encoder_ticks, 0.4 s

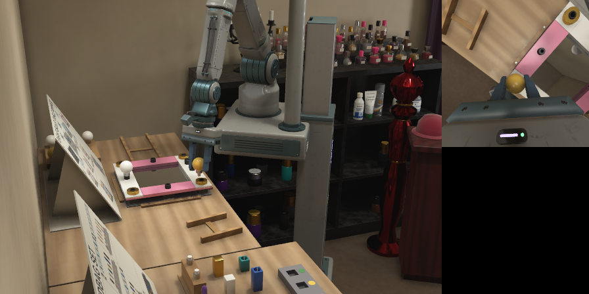R joints -75 28 0 131 2 8 -3, 169 408 97, 5 21 -98, 97 -25 0, 37. Torso joints 559. Base. Camera -247 1867 760, 22 -90 -37, -97 -23 0
1195,2366,2048,3538,2071,2143,2016,37,559,0,0,2048

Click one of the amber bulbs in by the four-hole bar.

1202,2372,2053,3548,2074,2132,2016,0,559,0,0,2048
